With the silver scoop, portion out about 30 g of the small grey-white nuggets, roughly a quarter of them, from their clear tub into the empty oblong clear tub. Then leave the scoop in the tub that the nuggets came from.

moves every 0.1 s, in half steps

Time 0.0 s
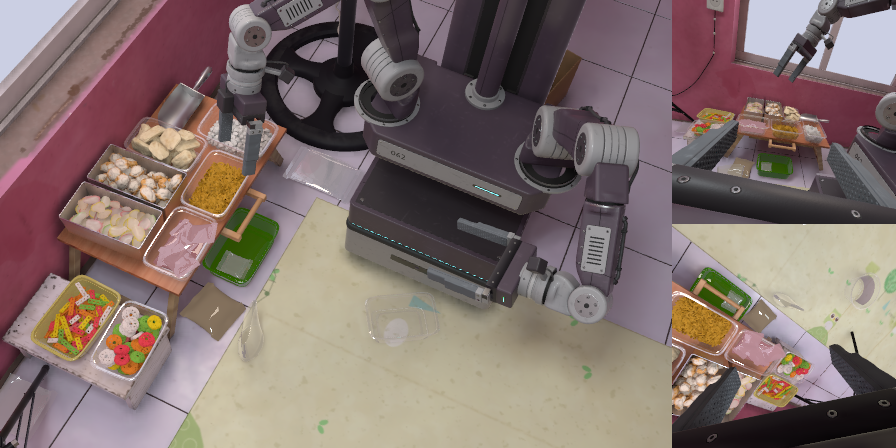C559 R463827489488593465547474416110e526752537 L561819437416523549550500587110e621771455

R499502497 L499504497
R499508497 L499508497
R499520497e515514510 L499520497e504502517
R499536497e517532511 L501536498e504520517
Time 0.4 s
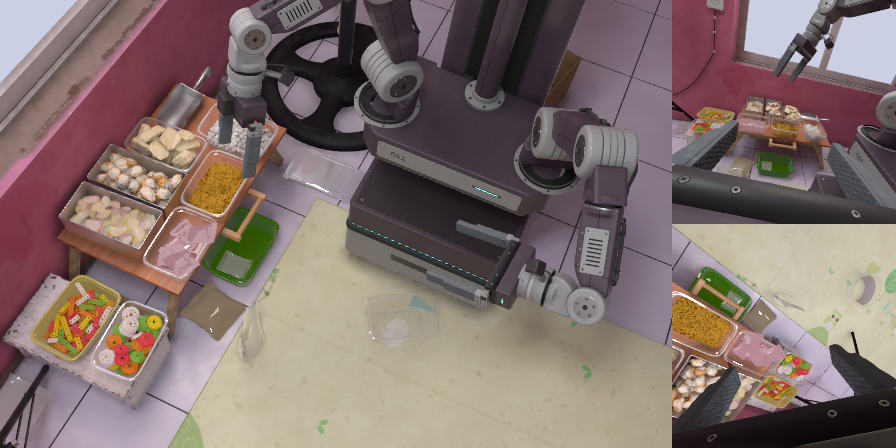C559 R463828489488593465547474416110e526753537 L561821437416523549550500587110e621772454

R501550498e515542510 L501550496e505530515
R500554500e515540510 L500554496e504532512
R498552499e514540509 L499552497e504530512
R498548499e514538509 L499548497e503528514
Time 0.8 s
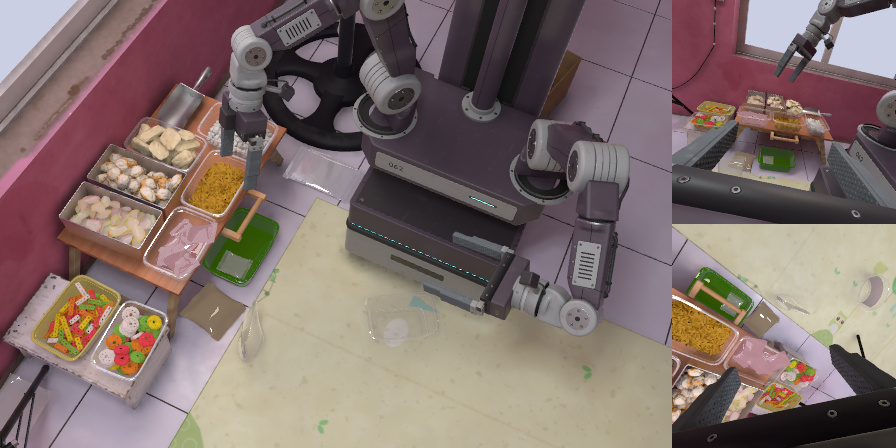C559 R463840489488593465547474416110e525762537 L561832437416523549550500587110e621782454

R501544498e515538510 L501544498e505526515
R501536498e517538511 L501538498e504524519
R499522497e517530511 L501524498e505514521
L499508497
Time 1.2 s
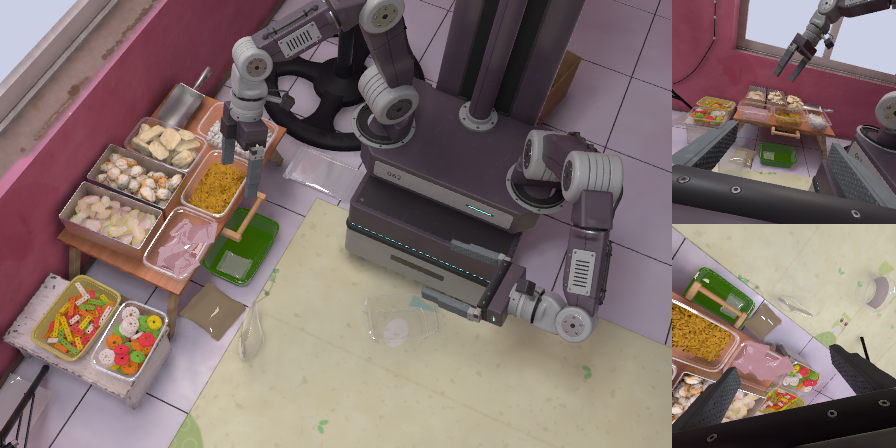C559 R463846489488593465547474416110e526771537 L561839437416523549550500587110e622790455

L499502497
hold
hold
hold
R491506507500498500500 L489510502499504497500
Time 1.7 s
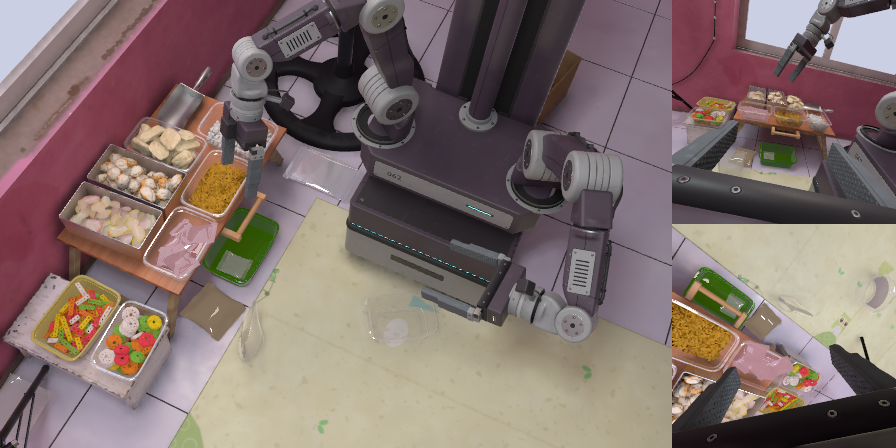C559 R463846489488593465547474416110e526771537 L561838437416523549550500587110e622790455

R479510516501494503492 L475518510495508496485
R463516531502490505500 L455532522490514492500
R449522545502488505483 L439544532487518489470
R437528558502486507500 L425552540483522487500
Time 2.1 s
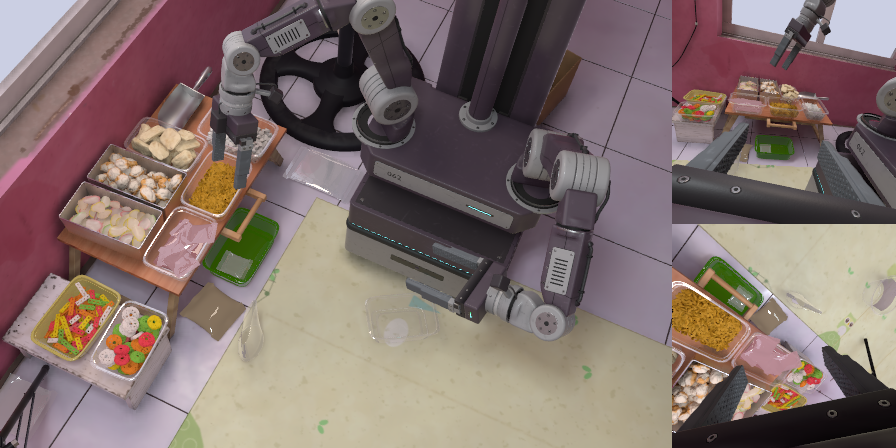C559 R456849495488593464553476419093e521772537 L552844442422531555558502581080e615791455

R430532565501484509492 L420556547482524487484
R432534573500484511500 L418556552480526486500
R437534577502484511491 L419556555479526488485
R442534581502484511500 L422554558478524491500
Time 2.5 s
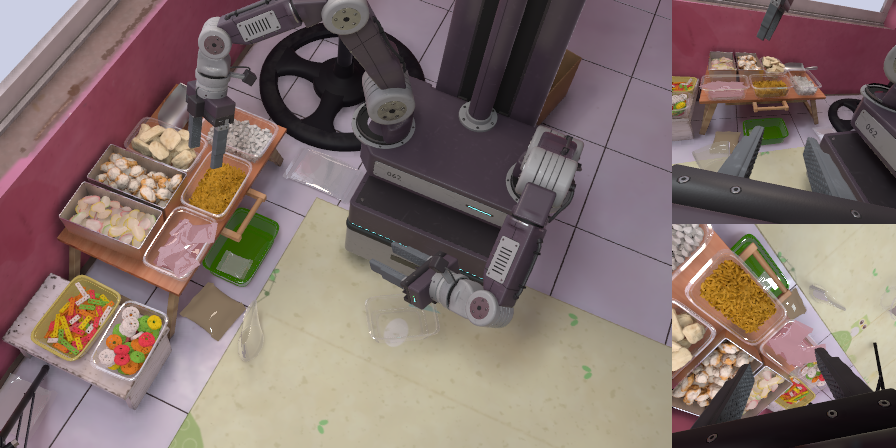C559 R442855510487592463564479426076e510776541 L535856454438546563574507567049e601794457

R447534585502484511492 L425552561477524493485
R452534587501486513500 L428548567476524495500
R458536589501486513491 L429546569475524497485
R461536590501486513500 L432544573475524499500
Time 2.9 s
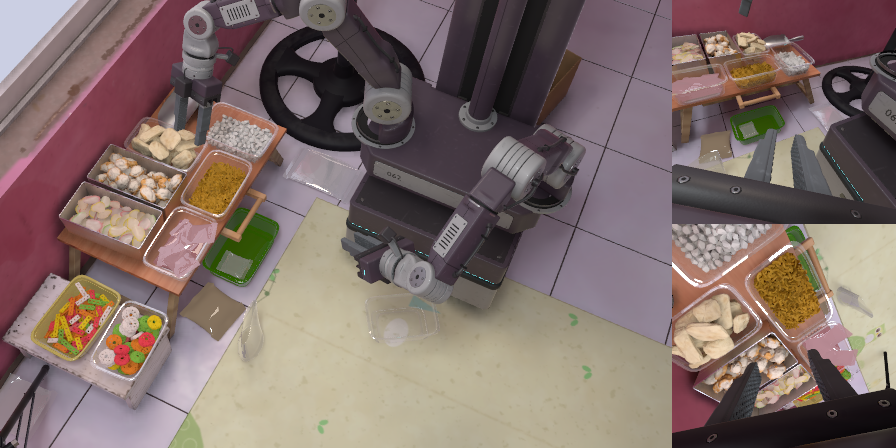C559 R432861527484591461573484433059e501780548 L521865466450558565584513553021e588796463

R467536592503488514492 L432542577476524502488
R473536594503488514500 L435540580477524504500
R479536595503488514495 L440538584477524504495
R485538595503488514500 L443534588478524507500
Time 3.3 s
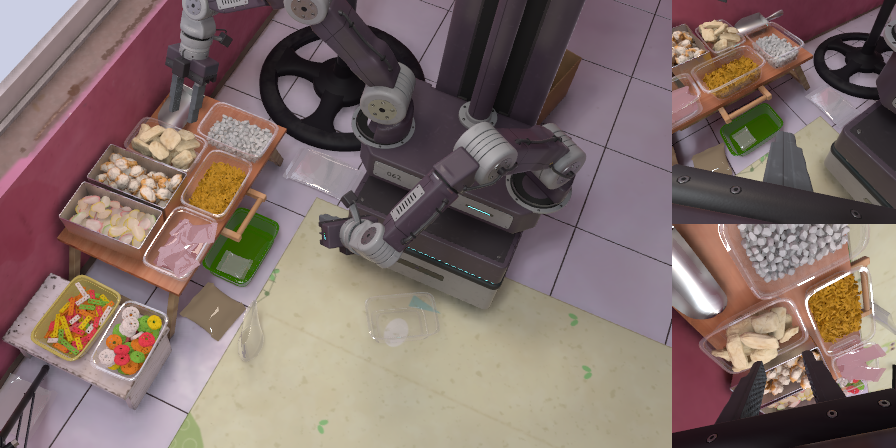C559 R425870549479589459581493442046e495786558 L506874486463570561593522531000e577798473

R489538596503488514500 L446530591479524509500
R494540596505488515500 L450528592479522509500
R500540596504490517500 L453528596481522510500
R506538596504490517500 L458524600482522513500
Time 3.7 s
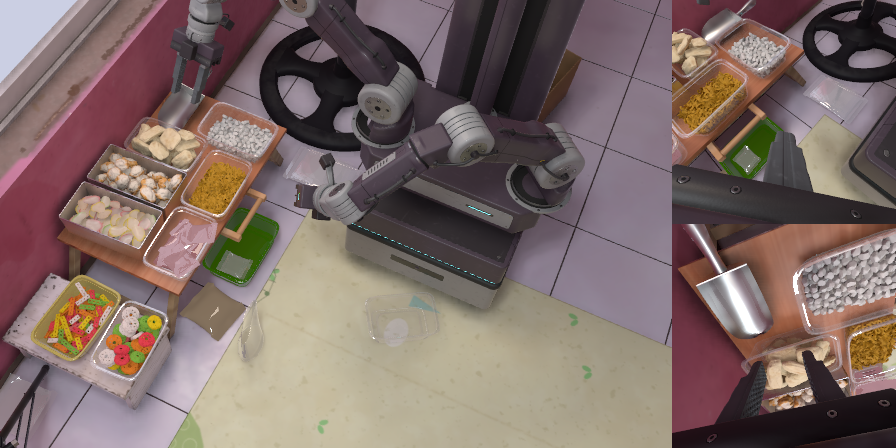C559 R424878570472587458586503450046e493793569 L495880506469577556595530510000e569801485

R511538596507490515500 L462522601482522513500
R514540593507490515500 L467518603484522513500
R519540591507492515500 L471516605486522514500
R522536583507492515500 L477514600488520515500
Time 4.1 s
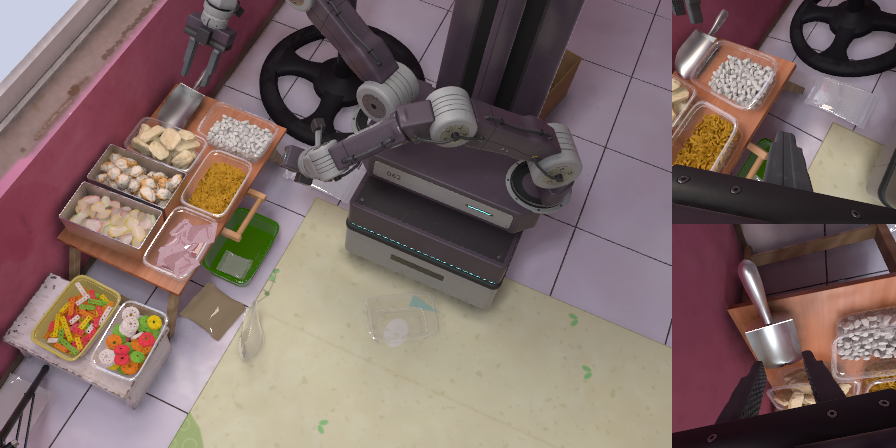C559 R427886591465584459589515456046e494800581 L488884528471581551592539490000e564803498

R522532571508494514500 L481510589491518514500
R516524549507496509500 L488506564494514511500
R510514530504498506500 L491504540497508507500
R505508515 L495504518
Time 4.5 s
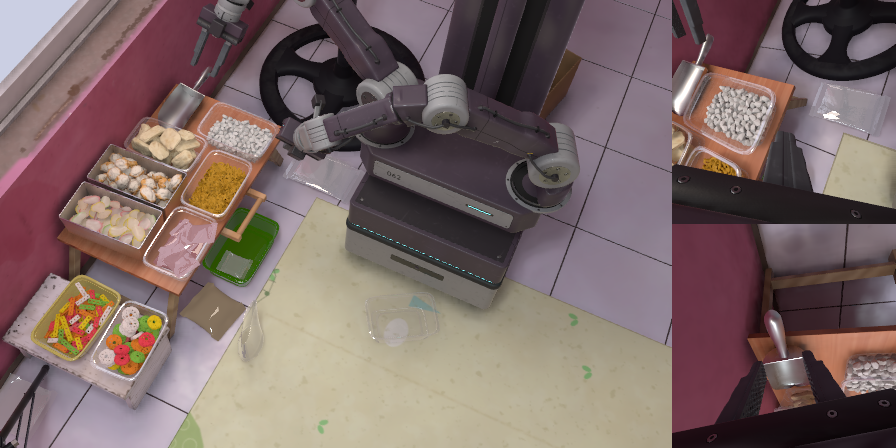C559 R430891602461583461589523460046e496804588 L486886542471582549587544478000e563805506

hold
L500502500500500500500
hold
hold
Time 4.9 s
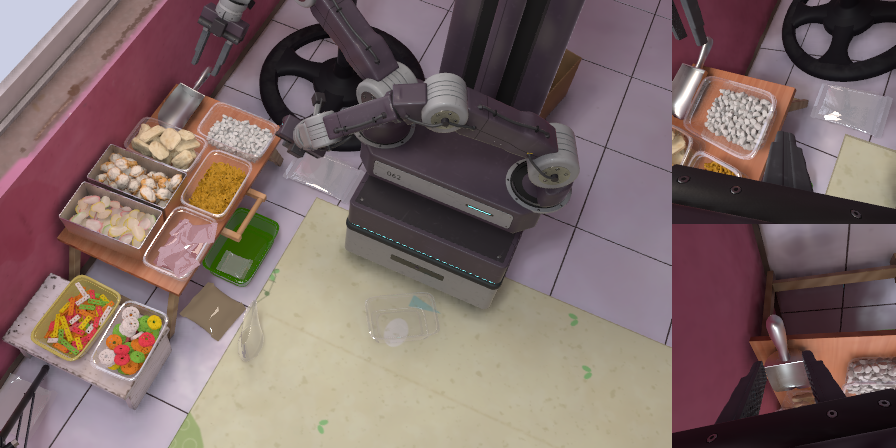C559 R430891603460583461589524460046e496804588 L485886544470582549587545478000e563805507

hold
hold
L499504497
R501500496 L500504496
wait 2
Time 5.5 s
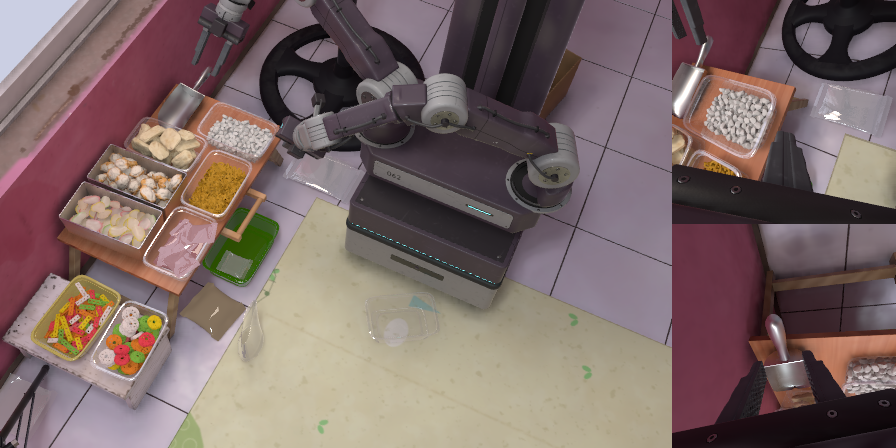C559 R430891603460583461589524460046e496804588 L485886543470582549587545478000e563805507

R501502498
hold
R499506497500500500496
R495514496
R488526491501500498493
R483538487501502496500
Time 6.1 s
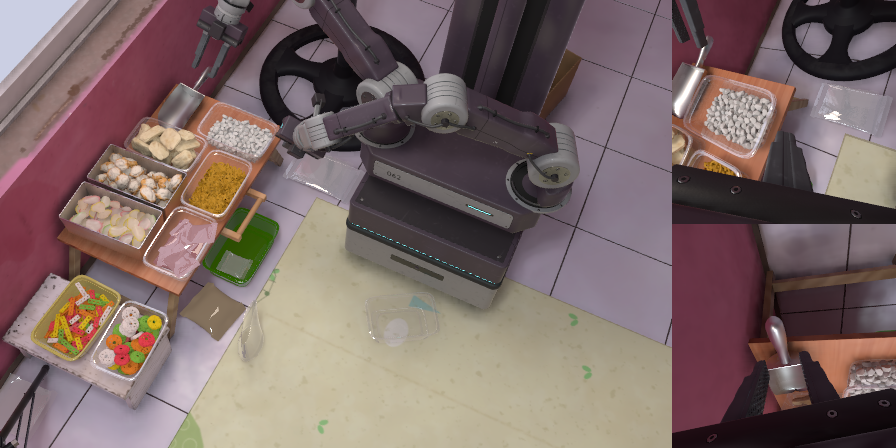C559 R429894602461583461589523460039e495806588 L485886543470582549587545478000e563805507

R480546486501502496497
R478550485501502498500
R479544481501502498497
R483534483
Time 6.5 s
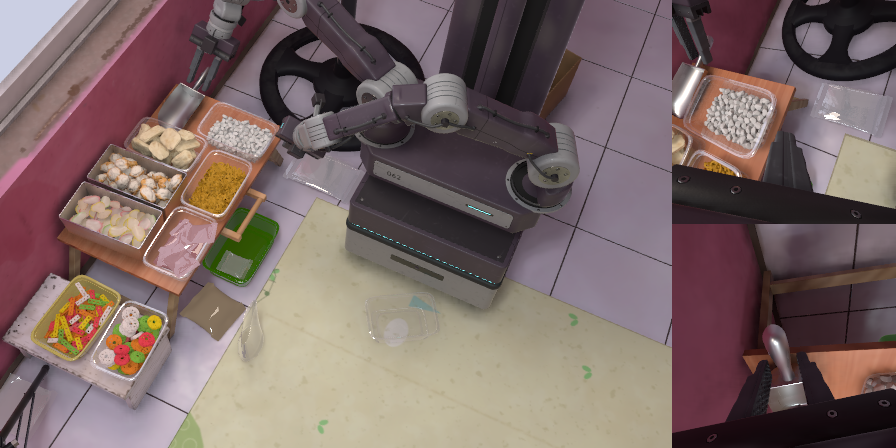C559 R425903599462584461589521460033e490813588 L485886543470582549587545478000e563805507

R487520482500502500496
R491512484
R493508485499500502497
R492508482
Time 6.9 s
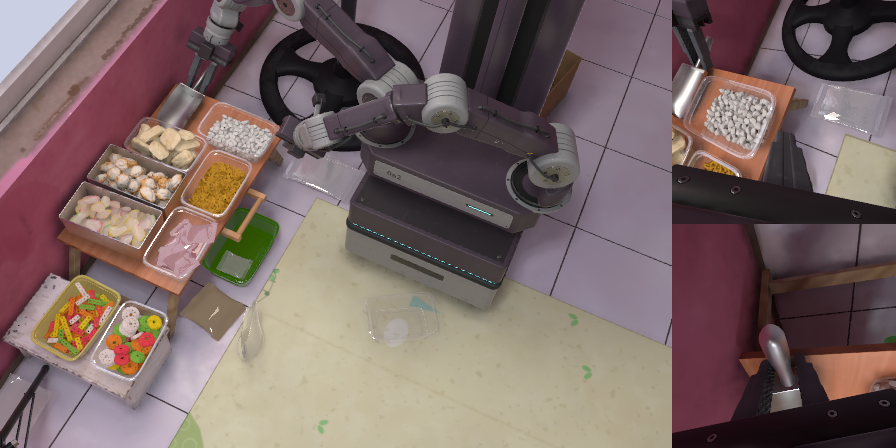C559 R423906597463585462589521459027e489814587 L485886544470582549587545478000e563805507

R491508484499500502473 L500504500
R491508484 L498504499
L498502499
hold
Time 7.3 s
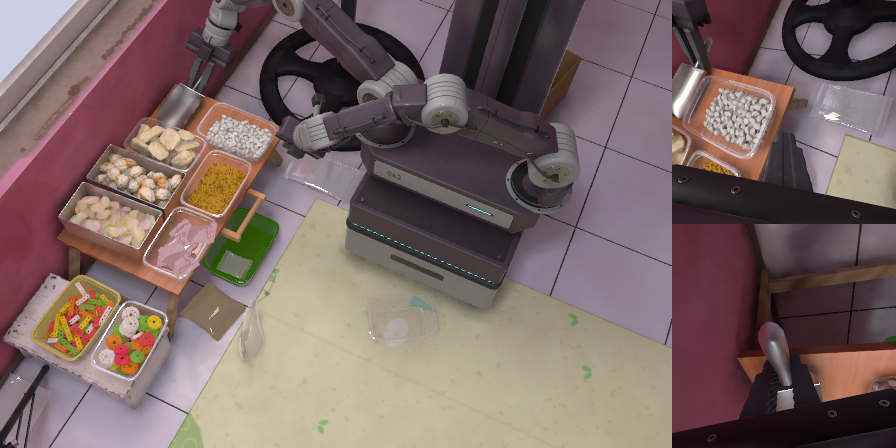C559 R423906597463585462589521460017e489814586 L485886543470582549587545478000e562806507

hold
hold
R490500488500500504500
R487488484503496508500
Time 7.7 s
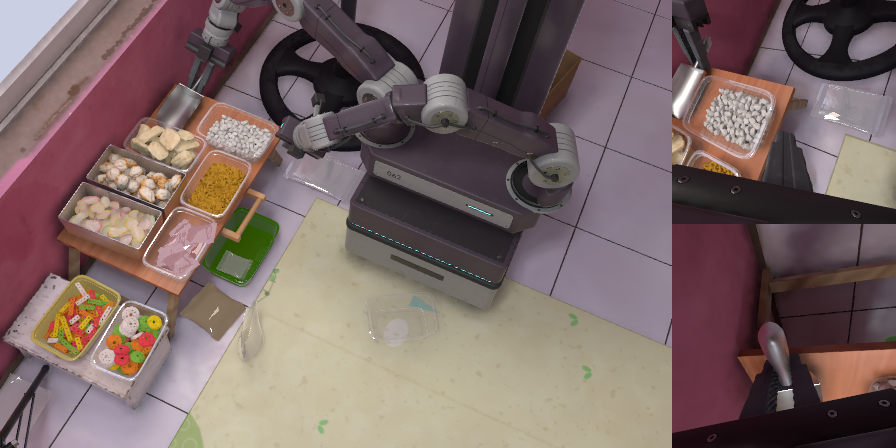C559 R422905596462585463589522461017e489813586 L485886543470582549587545478000e562806507

R490464492509490510500
R503440508516484508500
R511422515522480509500
R510418512525476507500
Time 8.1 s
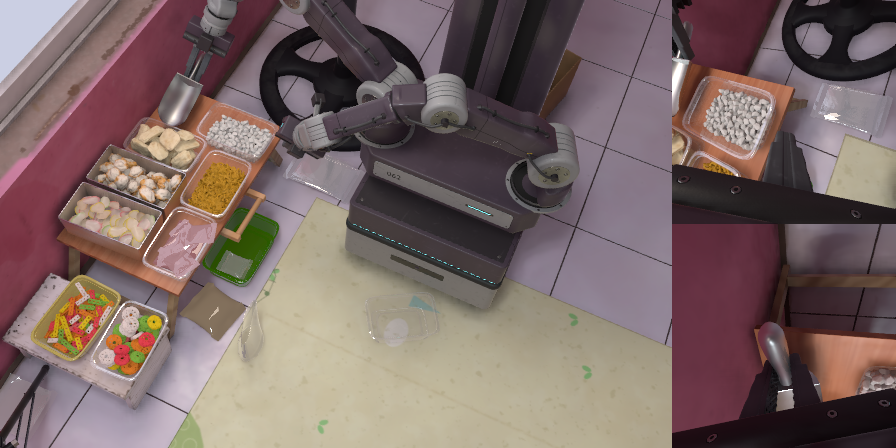C559 R422892597460587470591533476017e492804582 L485886544470582549587545478000e563805507

R508420507525474507500
R504430500523474507500 L500502496
R501444492524472505500
R501458485522472504500
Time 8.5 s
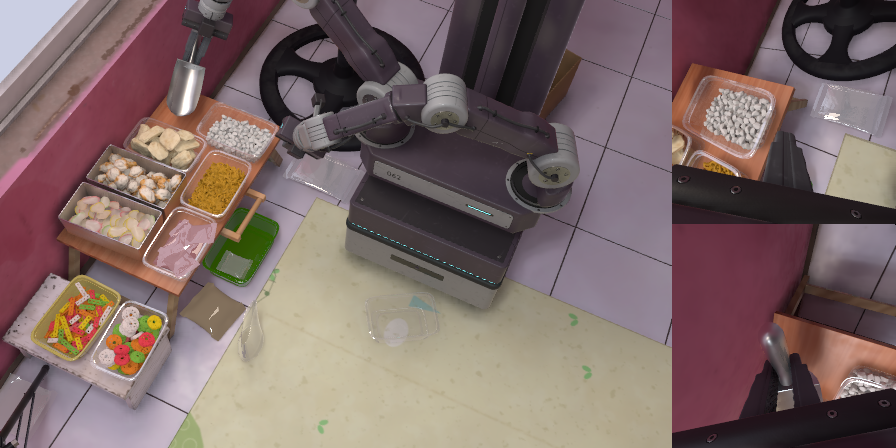C559 R423878597462590478592539501017e496794576 L485886543470582549587545478000e563805506

R500464483522472504500 L500502500
R500466478522470504500
R501470475520470503500
R500472472520470503500
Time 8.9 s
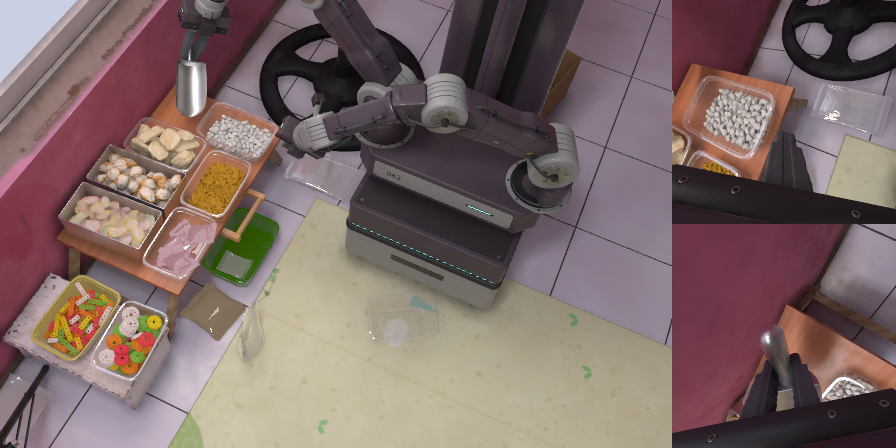C559 R423871593463592484588540527017e498789570 L485886543470582549587545478000e563805507

R501470470520470503500
R501472468521472501500
R501476468521472501500
R501480470520470503500
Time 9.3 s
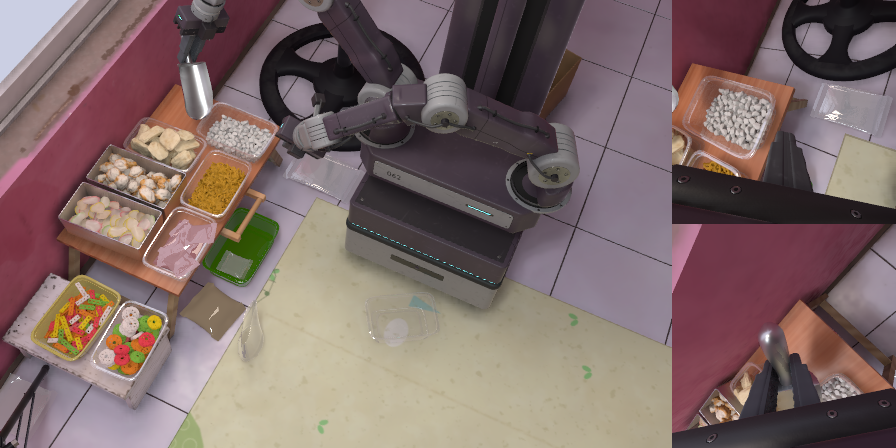C559 R423866586464593491578535552017e501784564 L485886543470582549587545478000e563805507

R497484473520470503500
R496488477521470501500
R497492475521470501500
R499494474521470501500
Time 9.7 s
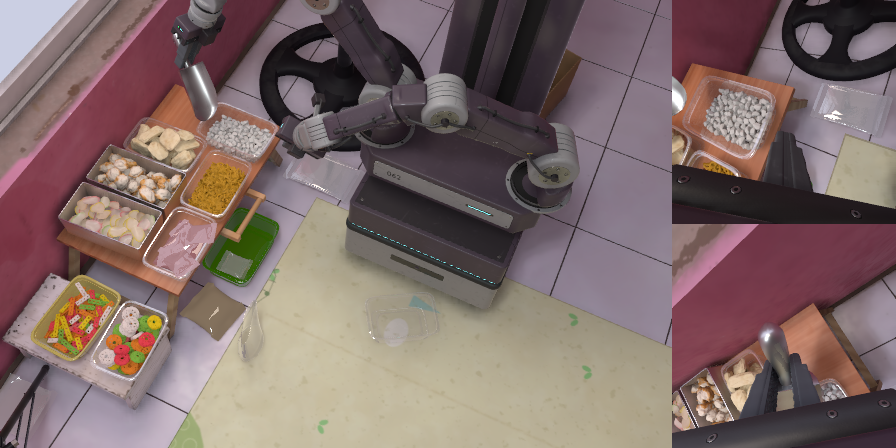C559 R423863581464593497563527573017e503781559 L485886543470582549587545478000e563805507

R502494473521470501500
R502496473521472501500
R502498473519474501500
R503498475516476502500
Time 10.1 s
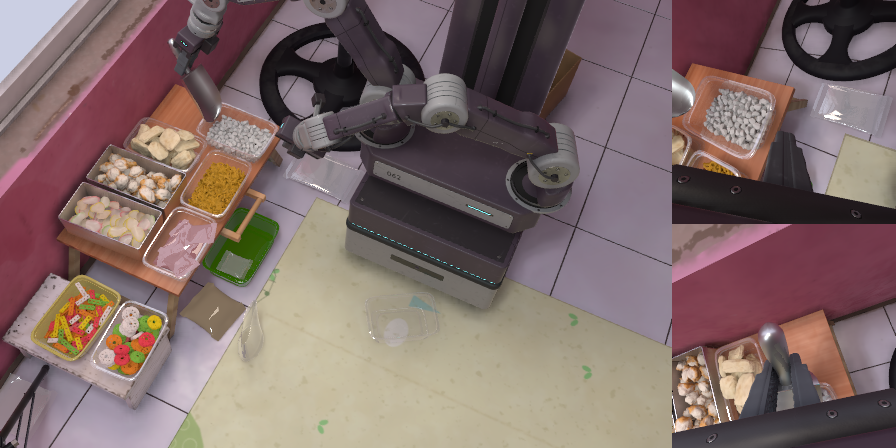C559 R423862576462593504546515587017e505779555 L485886543470582549587545478000e563805507

R503498482512482502500
R505500487506490500500
R503502493503496499500
hold
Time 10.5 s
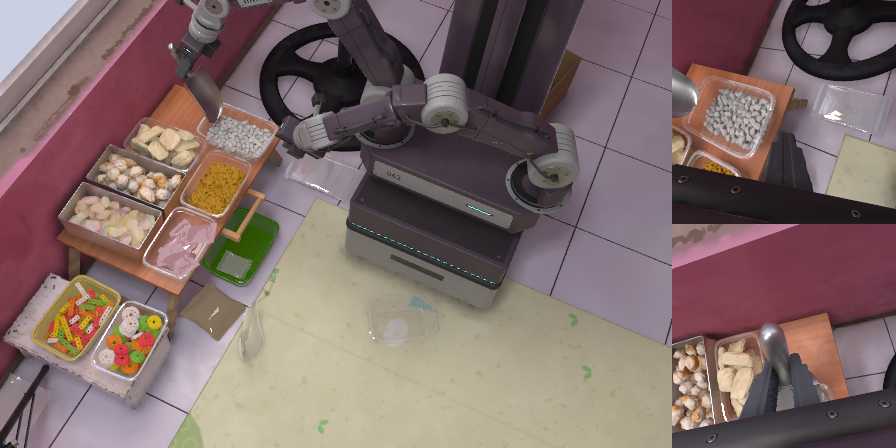C559 R423862574461592505540511591017e507778553 L485886543470582549587545478000e563805507

hold
L497508501
R501500498502500501500 L494514504
L491522507499500502500
R501502498 L489528511
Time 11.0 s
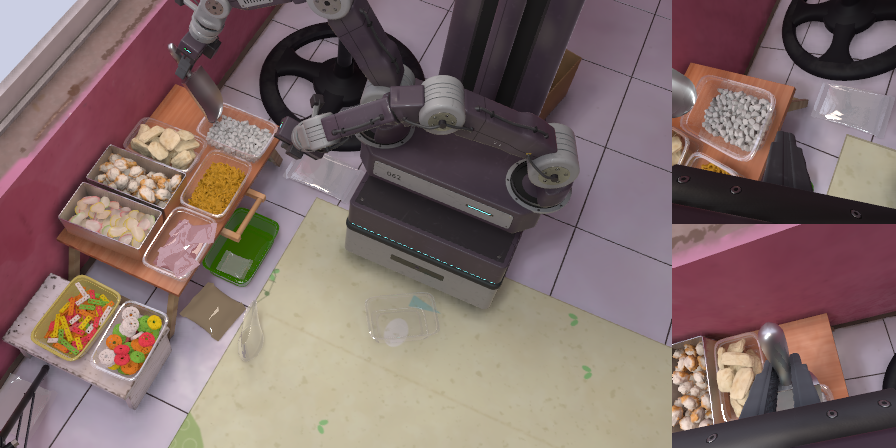C559 R423862574461592506540511591017e507778553 L484889544470582549586545477000e562807507

R503510497504500501500 L486536514
R507520494508498501500 L481540516497498501500
R512532490512498502500 L480540518
R515540489515498506500 L479534516
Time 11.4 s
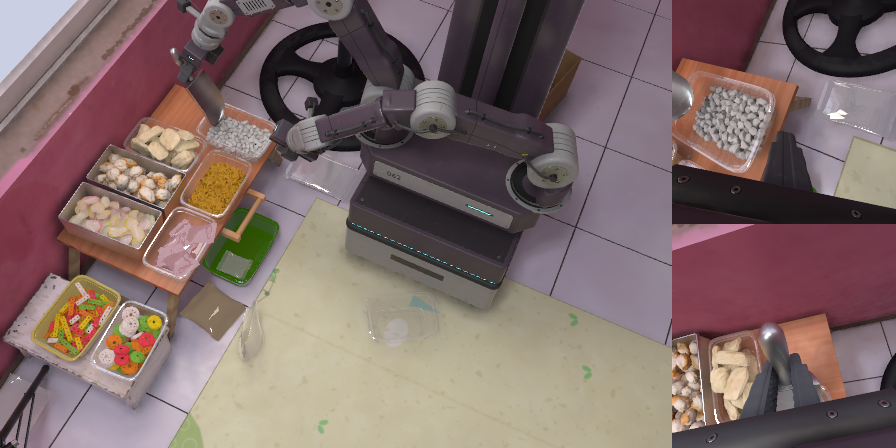C559 R425866573460591510539507592017e507777551 L481896548470583547587545477000e558815510

R515536489513498505500 L481524512
R513528488508498501500 L483514511
R513522488 L487508506499500502500
R512520490503498499500 L492504503
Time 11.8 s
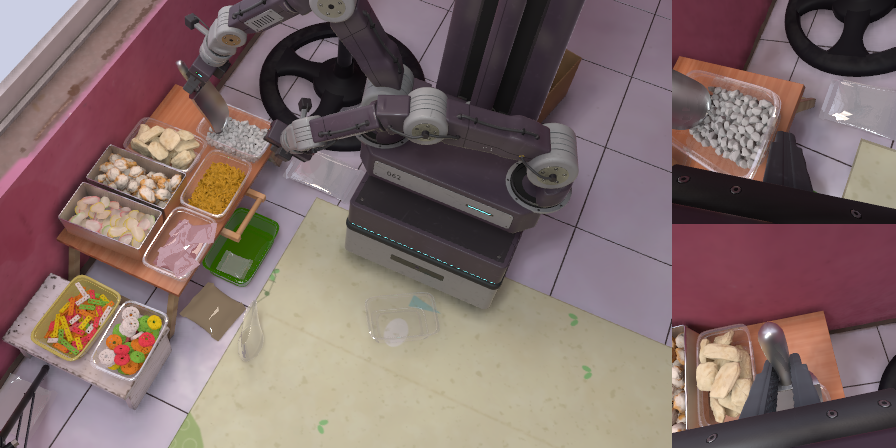C559 R427872571457589516537502593017e508777550 L477900550469583547586545477000e556821511

R512520490 L496502500
R512520490
R515520489502500501500
R516518487
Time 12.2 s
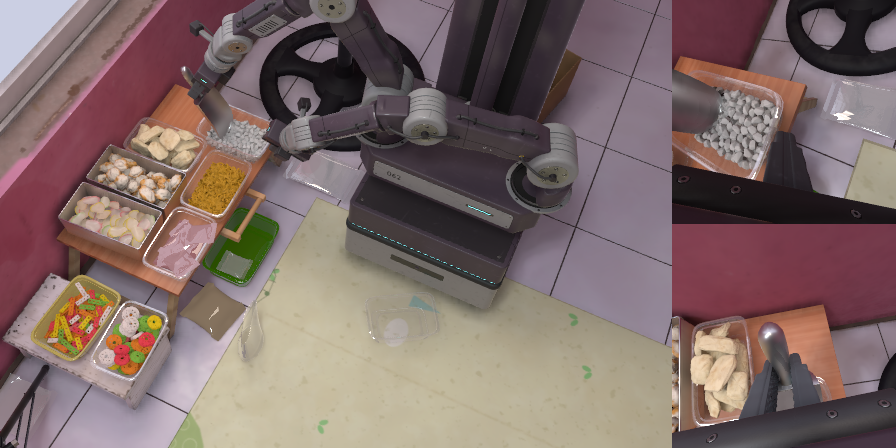C559 R430875570457589516537501593017e508777549 L477900551469583547586545477000e556821511

R518514487501500498500
R519512488
R522510487
R523510485501502498500
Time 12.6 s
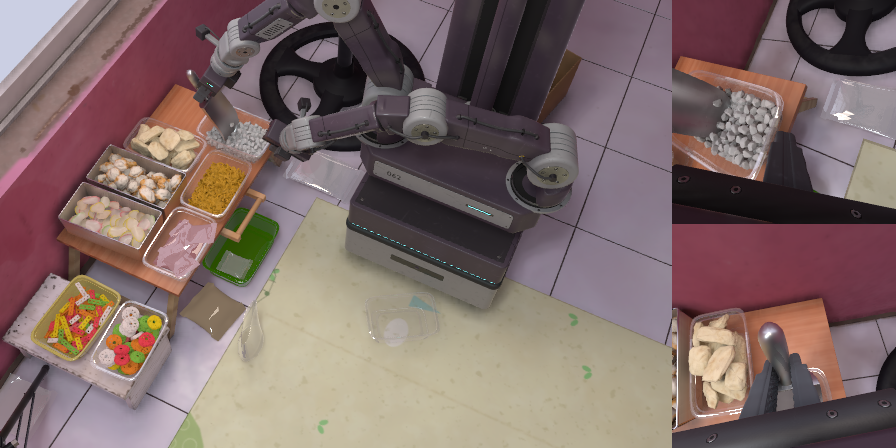C559 R433876569457589516536500593017e510776548 L477900550469583547586545477000e556821511

R523510485
R521510484500500496500
R520512486
R520512486500500496500
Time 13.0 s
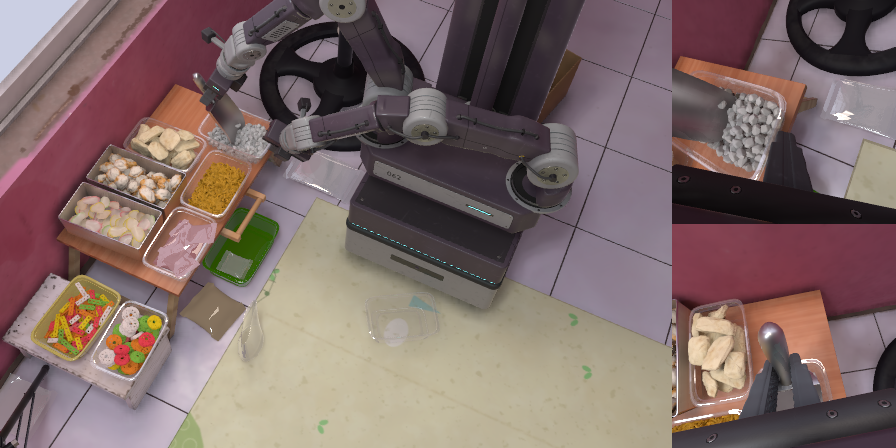C559 R437876567458589517537500593017e512775547 L477900550469583547586545477000e556821511

R520512486498500495500
R520512486
R518510487497498497500
R518512487
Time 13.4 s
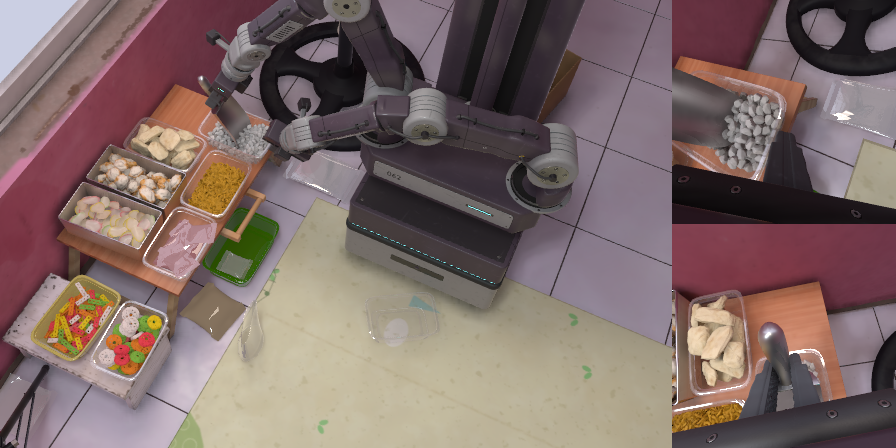C559 R441877565459590515536501593017e514774547 L477900550469583547586545477000e556821511

R518512486498498495500
R519512488498500493500
R514514492495502490500
R507518498495502485500
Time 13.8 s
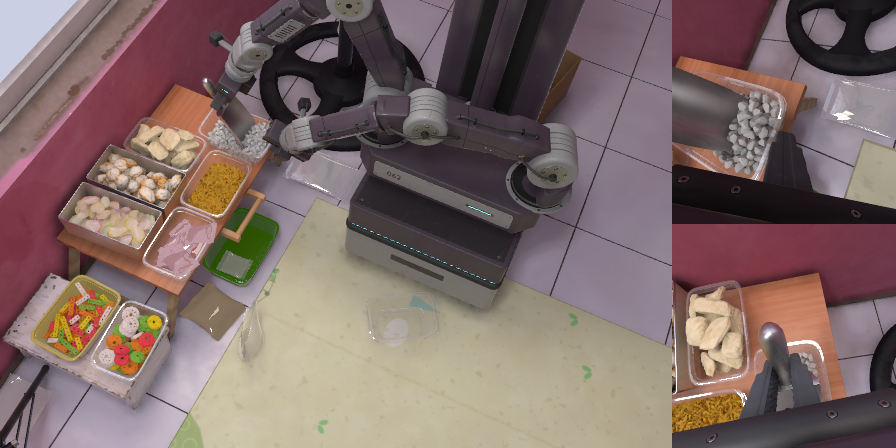C559 R443877564462591514536501593017e515774547 L477900550469583547586545477000e556821511

R497524503491504477500
R490530509488508470500
R486534510485508466500
R484534509483506466500
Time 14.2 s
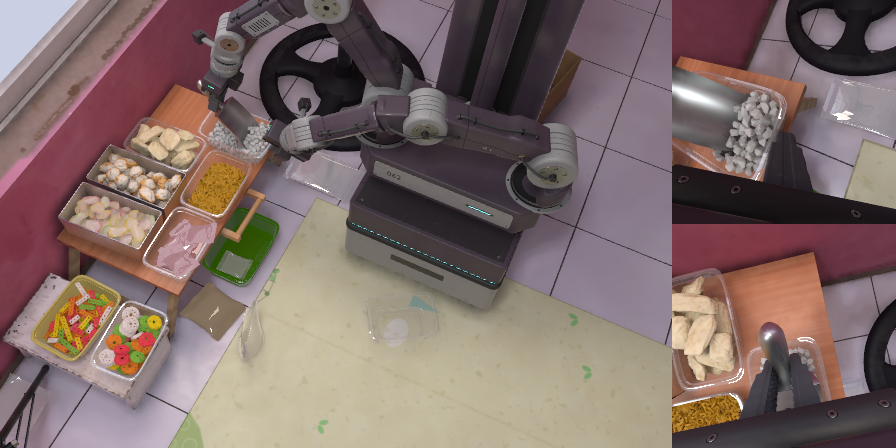C559 R441882566482598507541501591017e503779550 L477900550469583547586545477000e556821511

R483532504482500468500
R480528501481494471500
R481520504481496478500
R486514510481502482500
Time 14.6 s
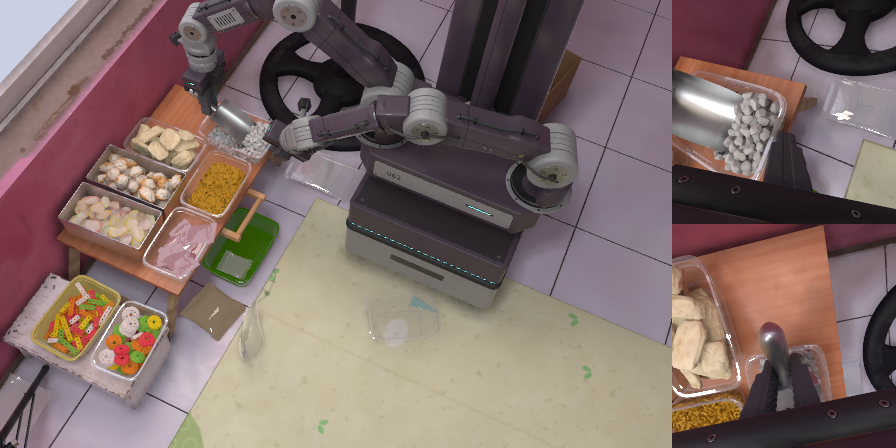C559 R437888568503600493540505592017e489792556 L477900550469583547586545477000e556821511

R491508514482510485500
R492506516486516486500
R496502522487520489500
R501498526487524489500
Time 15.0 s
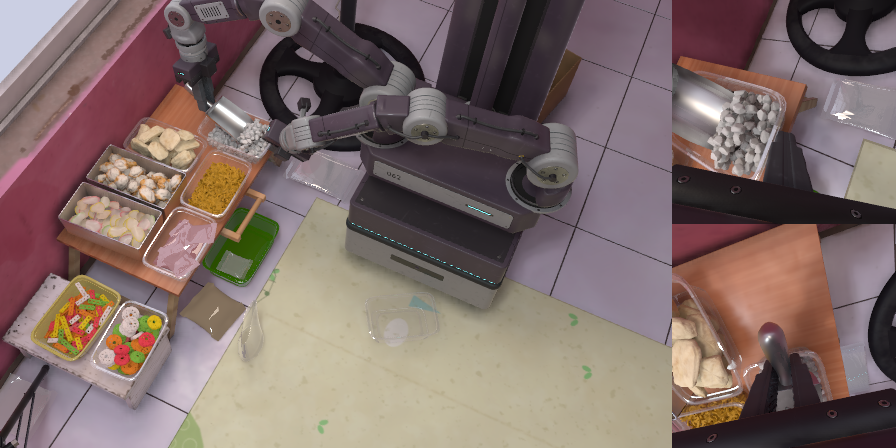C559 R436889572513597481550510586017e483801563 L477900550469583547586545477000e556821511

R505494527485528488500
R508494529485530488500
R512496526485530488500
R515498523485530488500
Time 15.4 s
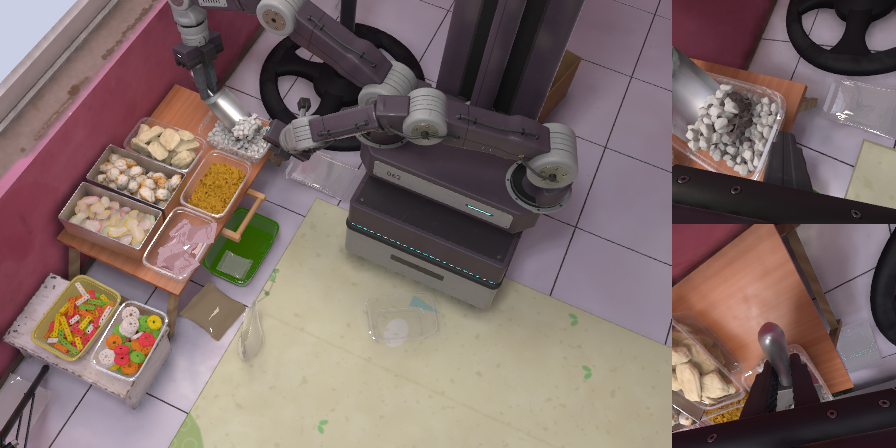C559 R437887578515593467568514572017e482809571 L477900550469583547586545477000e556821511

R519500522485530488500
R524500522483530487500
R525502518483530487500
R527506519483530487500
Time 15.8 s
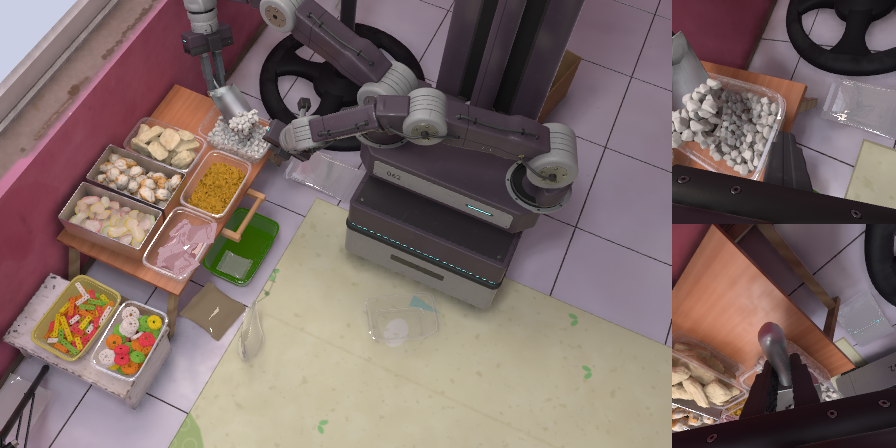C559 R441887582515588455582514555017e483814580 L477900550469583547586545477000e556821511

R529510520482528487500
R532514518480528486500
R533514515480528486500
R532514510477526487500
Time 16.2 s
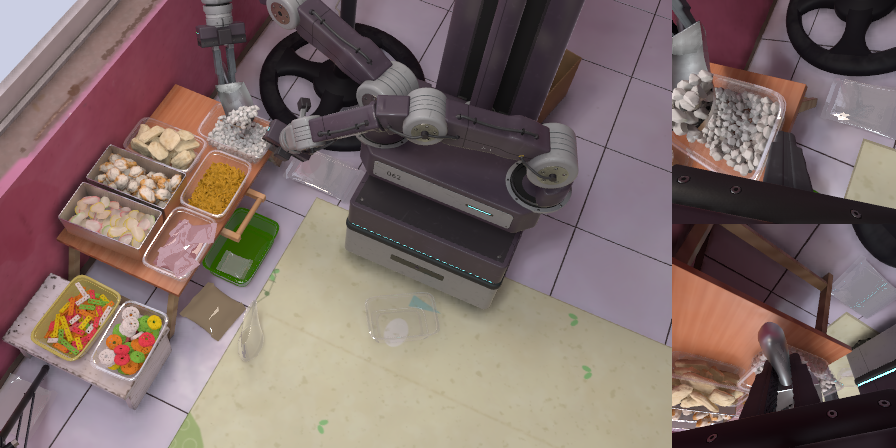C559 R446889587512579440593512534017e487820588 L477900550469583547586545477000e556821511

R531514503475524486500
R528516500477522487500
R524512498480518490500
R519508496485512494500
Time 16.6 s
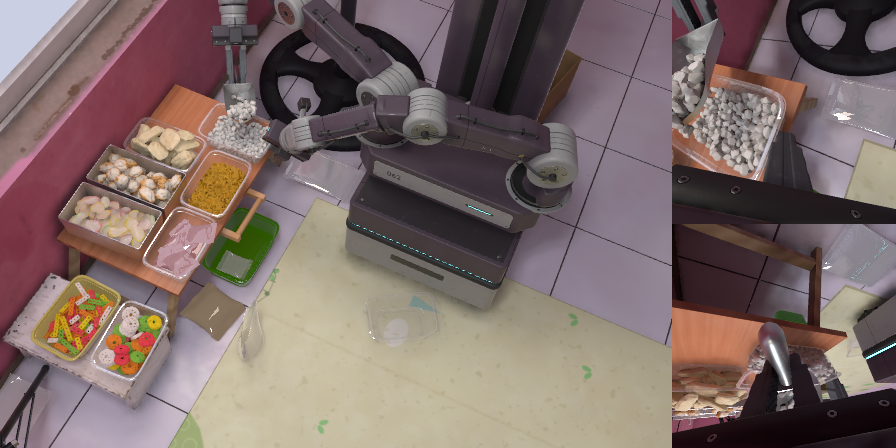C559 R453892588506565425599506514017e490828594 L477900550469583547586545477000e556821511

R510504495493506497500
hold
R503500497
hold
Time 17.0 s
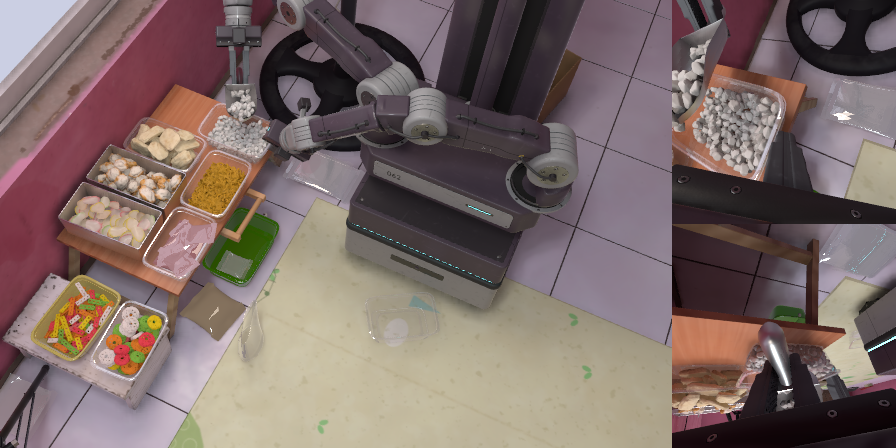C559 R454893588505563422599506511017e491829596 L477900550469583547586545477000e556821511

hold
R501500496500502500500
hold
hold
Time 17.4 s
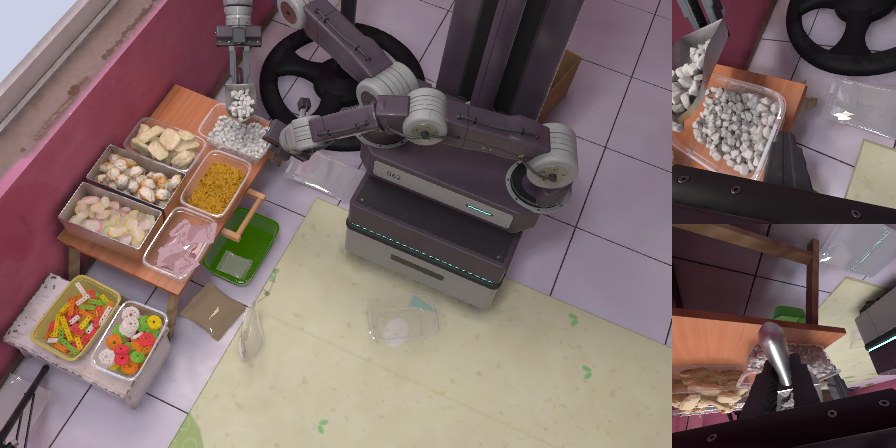C559 R454893588505563422599506510017e491828596 L477900550469583547586545477000e556821511

hold
hold
hold
hold
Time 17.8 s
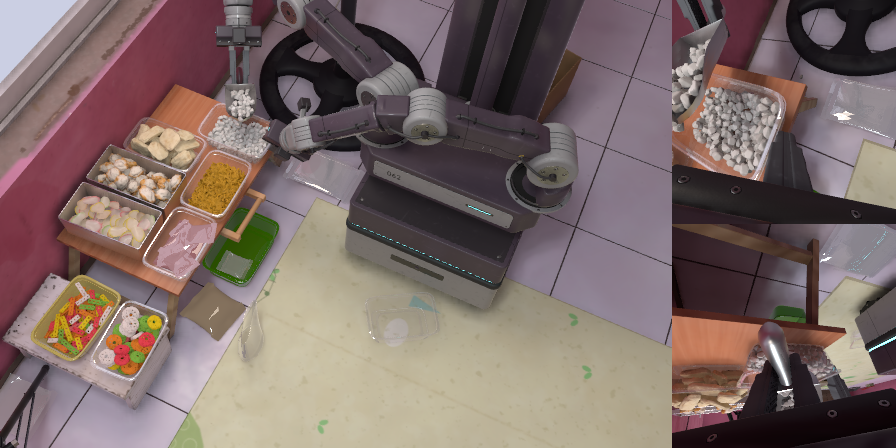C559 R454893588505563422599506510017e491828596 L477900550469583547586545477000e556821511

hold
hold
R501496487500498500500 L506500496
R500490478500494500500 L512494492
